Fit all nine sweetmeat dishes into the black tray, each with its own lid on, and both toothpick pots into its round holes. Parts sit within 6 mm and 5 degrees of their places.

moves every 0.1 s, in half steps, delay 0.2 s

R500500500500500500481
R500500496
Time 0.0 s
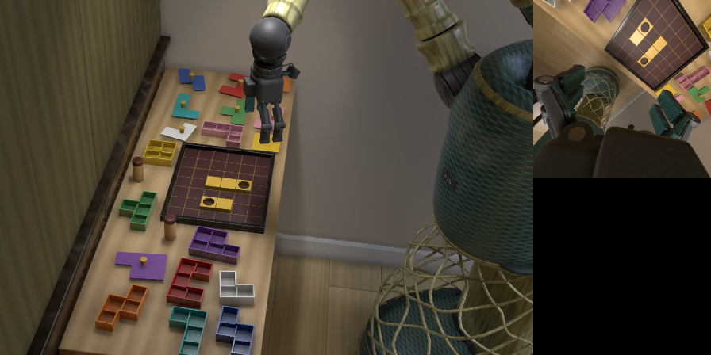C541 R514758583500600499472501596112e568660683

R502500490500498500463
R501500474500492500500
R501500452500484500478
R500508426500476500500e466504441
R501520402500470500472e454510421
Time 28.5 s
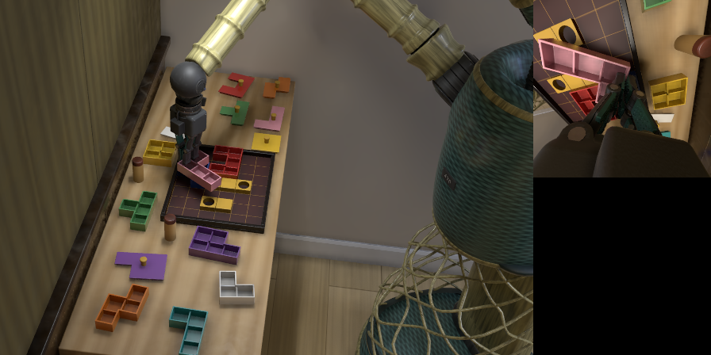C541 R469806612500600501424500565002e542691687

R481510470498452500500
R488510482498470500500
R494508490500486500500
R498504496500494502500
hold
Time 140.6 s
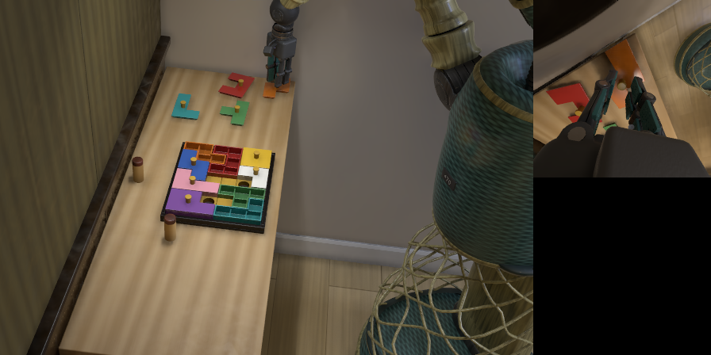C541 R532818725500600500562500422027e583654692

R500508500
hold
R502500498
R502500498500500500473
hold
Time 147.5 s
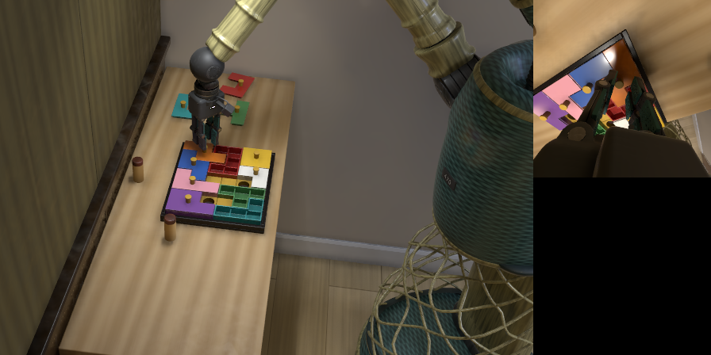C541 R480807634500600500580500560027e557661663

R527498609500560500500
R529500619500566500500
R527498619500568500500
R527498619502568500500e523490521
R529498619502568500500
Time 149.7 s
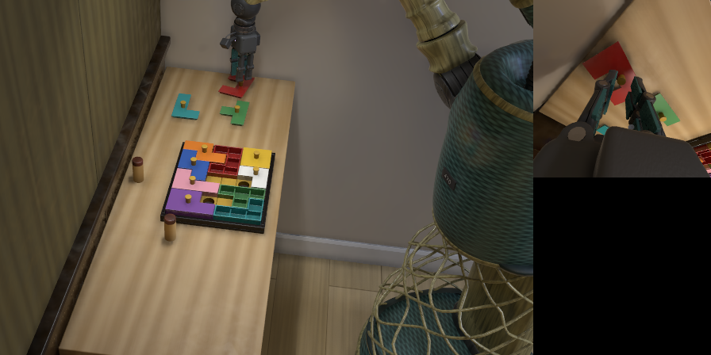C541 R503813724500600500542500409027e568660685

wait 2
R500508500
R500518500
R500526502
R502530502
R502524500
R502516498
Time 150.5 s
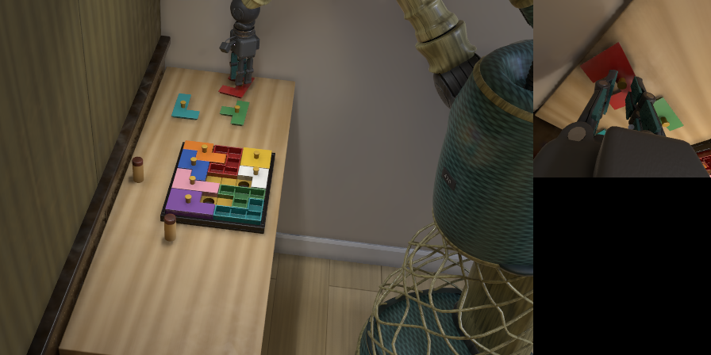C541 R503818724500600500542500409027e566663686

R500508498502498500500
hold
R500500498500500500500
R500500498500500500473
R500498500500500500500
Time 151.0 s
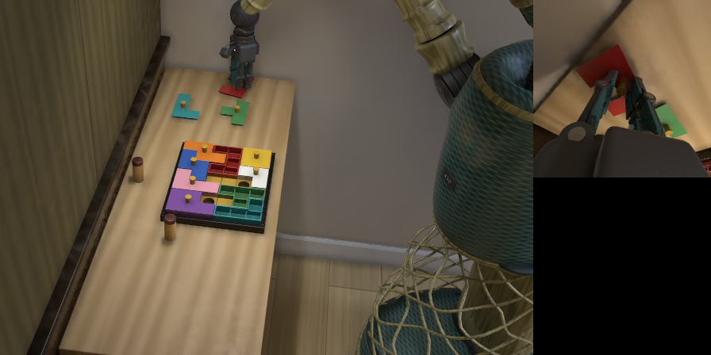C541 R503821724500600500543500410027e564665686

hold
hold
hold
hold
hold
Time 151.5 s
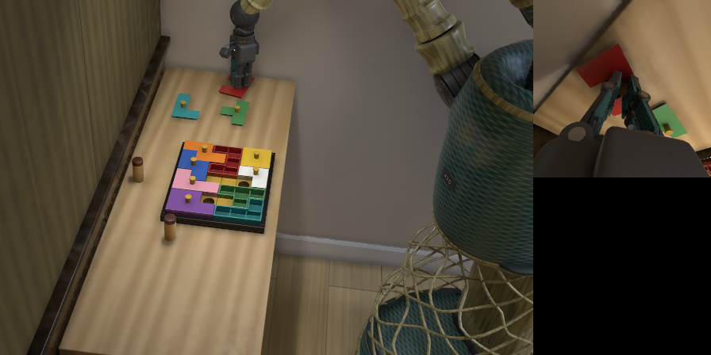C541 R503821724500600500543500410012e564665686

R502492498
R502482496
R502462486e520478489
R501448470500498500500
R499440444500496500500
R498440416500494500500
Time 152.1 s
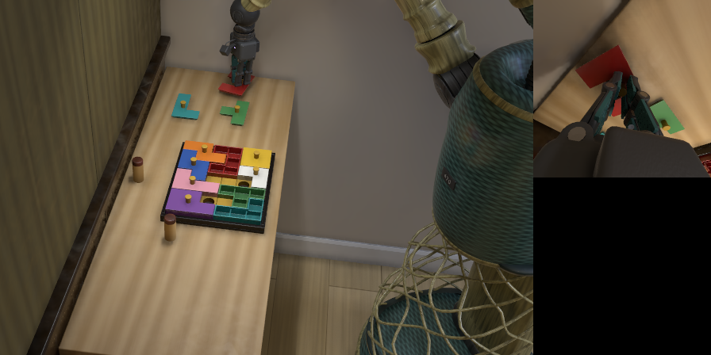C541 R503818723500600500543500410012e566663685

R497452396500494500500
R497466388500494498500e512468430
R495482384500492498500e506478436
R495494384498492500500
R497500382498492500500
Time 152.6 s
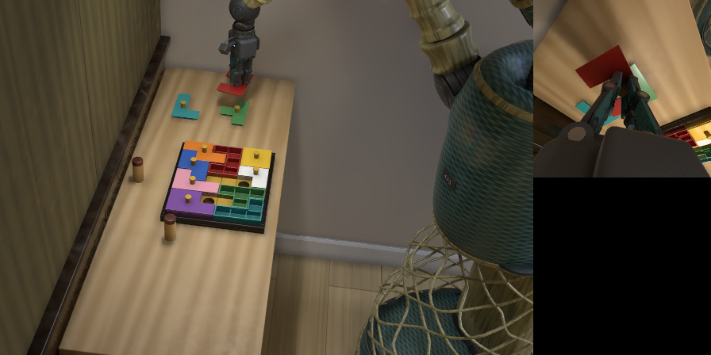C541 R502804700500600501548501412012e571652668

R497498382498492500500
R495498382500492500500e498492434
R495500382500494500500
R495500382498494500500
R495498382498492500500
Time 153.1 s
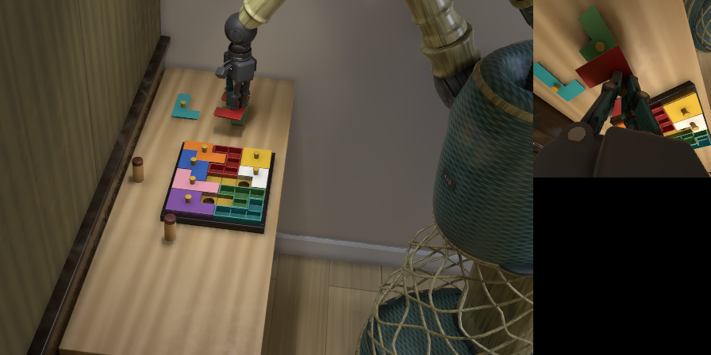C541 R500803668500600501554501416012e570648648

R497498384498492500500e502500440
R497498388498492500500e503502444
R496500404498494500500e503502450
R496500424498496500500e501504460
R497506452e497506478
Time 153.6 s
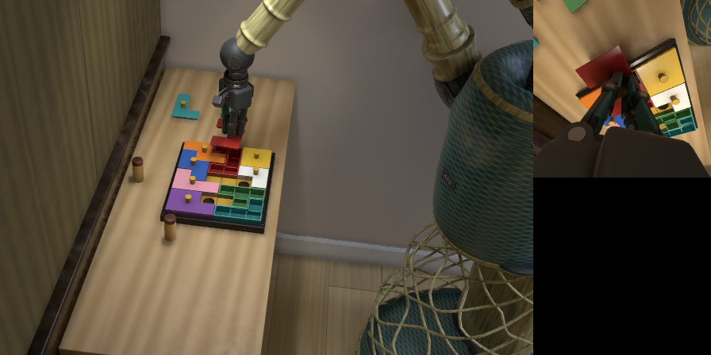C541 R498803636500600500560500420012e570648628

R499512476498498500500e492508492
R500520492e486510500
R498524498e482512502
R500524500e482512500
R500516500e488508500
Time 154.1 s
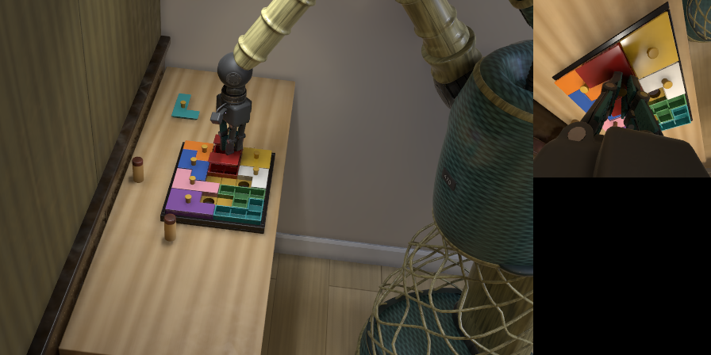C541 R497806624500600500562499421012e568650622

R500508500e494504500
Re498502500
hold
hold
R502504502502500502500
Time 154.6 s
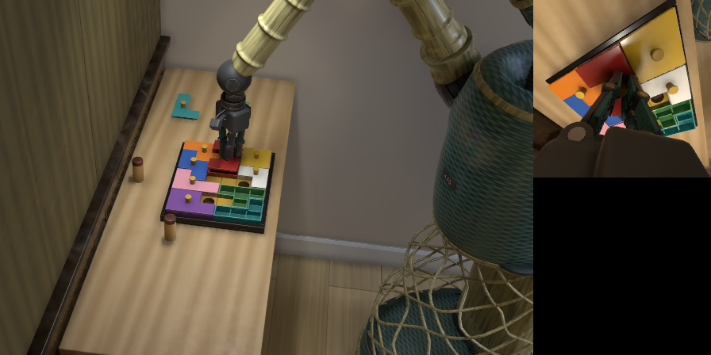C541 R497810624500600499562499421012e565652622

R502508502502498502500
R502510500
R502508500
R500506500
R500506500
R500506500
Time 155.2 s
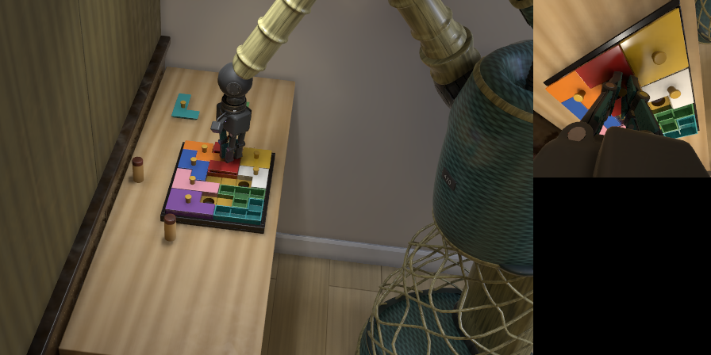C541 R497813625500600500563500422012e564653621

R500506500
hold
hold
R500504500500500500515
hold
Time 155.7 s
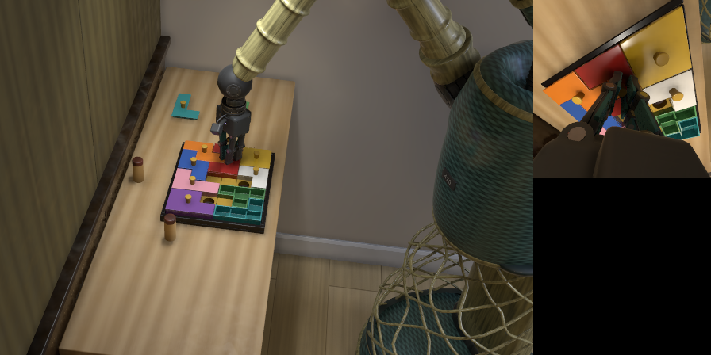C541 R497814625500600500563500422012e563654621

R502502498
hold
R502500498
R500494498
R500480500
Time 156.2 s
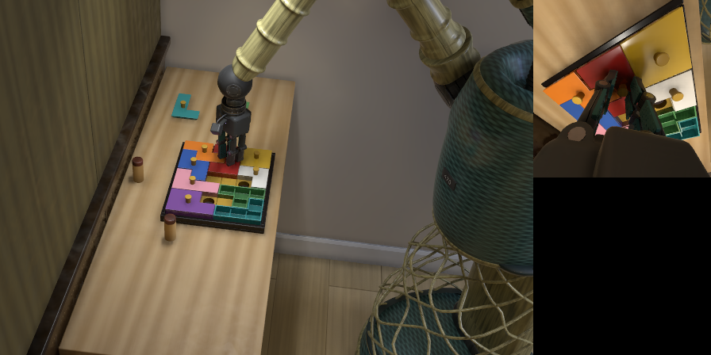C541 R497814625500600500563500422026e563654621

R502464504e522480511
R502462516500494500500
R503474536500488500500
R502488562500480500500
R502496586500472500500
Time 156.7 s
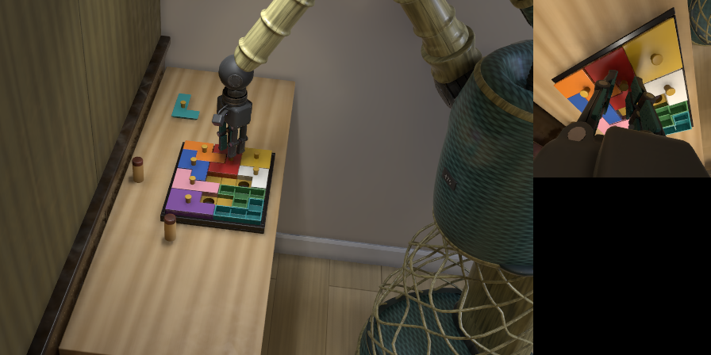C541 R498807627500600500565500424027e567651623

R505498602500468500500
R505498610500466500500e505500604
R505500612502462500500e507504608
R505500612502462500500e511508604
R503502612502464500500e513512600
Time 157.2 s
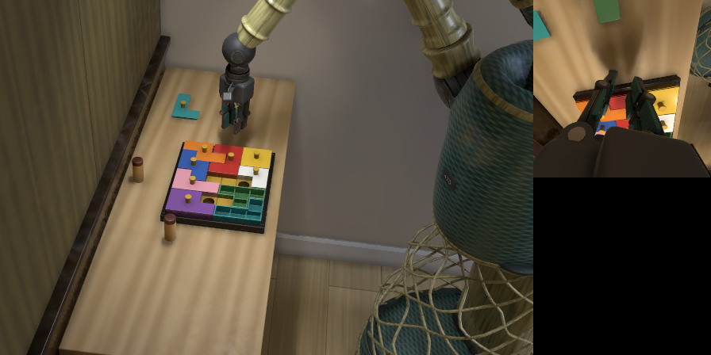C541 R499806650499600500582500442027e568649646

R503508610502464500500
R505514600500468500500
R504522584500472498500
R502524560502480500500
R499520534502488500500
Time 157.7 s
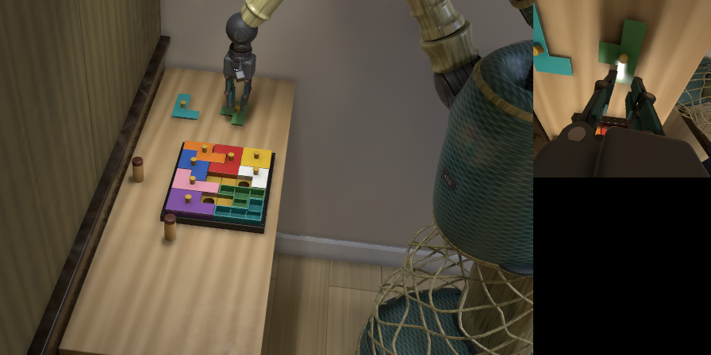C541 R501809682500600499597500476027e572653674

R500510514
R502504502
hold
R500498498
hold
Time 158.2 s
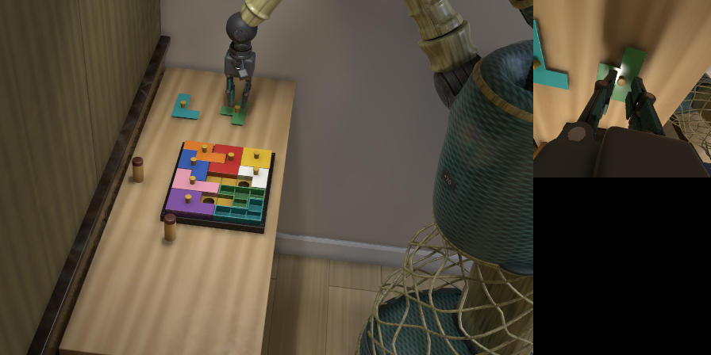C541 R501813689500600499599500484027e571657682

hold
hold
R500510498
R500520500502498500500e488510504
R498528500e482516506
R498530500e480516503
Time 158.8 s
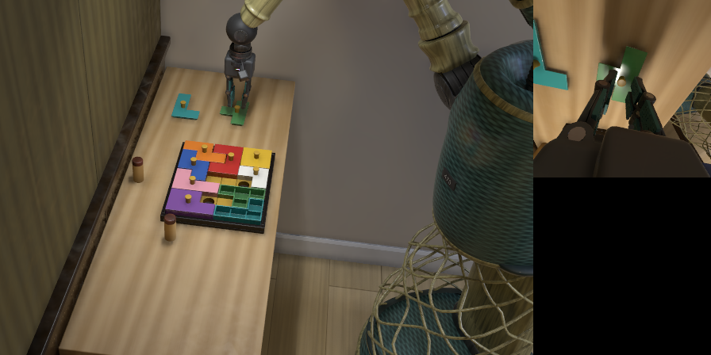C541 R501815689500600500599500484027e571657682

R500524500
R500516498500498502500
R502508498
R502504500
hold
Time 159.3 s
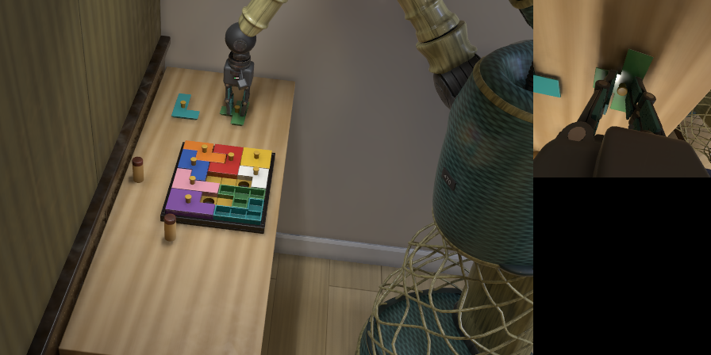C541 R501821689500600500599500485027e566661683

hold
R500500500500500500473
hold
hold
hold
R500498498
